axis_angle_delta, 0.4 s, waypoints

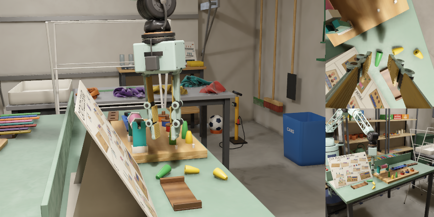R 983 112 122, 4 -4 -100, 83 -55 6, 44. Base. Camera 793 -897 396, 18 96 -20, 98 -18 -2

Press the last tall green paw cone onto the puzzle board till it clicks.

position: -0.5 -1.9 -2.7; rotation: 0.47 0.40 -0.79 6.0
base: 0.0 0.0 0.0
